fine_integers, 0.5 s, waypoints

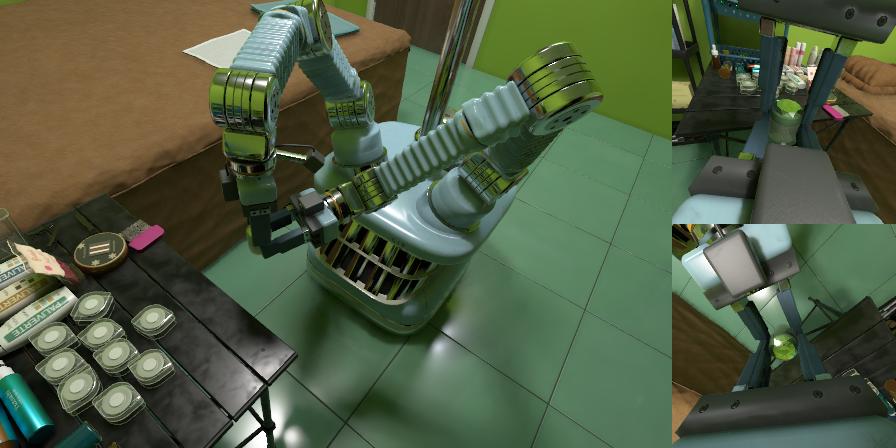R 573 -10 109, 0 1 -100, 55 84 1, 39. L 567 -8 76, 92 -37 -15, -37 -93 1, 38. Camera 863 337 577, -58 -39 -71, -62 78 8
57260,-1046,10885,-8996,-30075,-124,3906,56740,-836,7600,21673,-4076,18675,3788

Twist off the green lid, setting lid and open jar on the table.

57158,-1113,10899,8238,-30253,15,2908,56803,-838,7583,21672,-4193,18753,0
